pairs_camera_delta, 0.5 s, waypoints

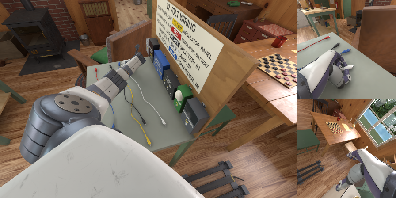R 615 145 -41, 0 62 79, 69 -57 44, 96, tips 15 -12 123, 21 106 124, 4 106 125, -13 107 122, -28 104 102. L -158 -252 984, 4 10 99, 100 6 -4, 0, tips 17 -35 105, 19 -56 107, 6 -43 68, -10 -40 61, -21 -40 55. Base. Head 44 52. Camera 616, 0 -62 -79

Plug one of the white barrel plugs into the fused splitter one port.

R: position x=+0 y=-1 z=+0 | L: position x=+8 y=-9 z=-34 rotation rx=-0.4 ry=+2.7 rz=+3.5 thumb thumb_x=+2 thumb_y=-10 thumb_z=-5 index index_x=+2 index_y=+11 index_z=-6 middle middle_x=+0 middle_y=+0 middle_z=-5 ring ring_x=+0 ring_y=-1 ring_z=-4 little little_x=+0 little_y=-2 little_z=-4 | base forward=+0 left=+0 turn_left=+0.0
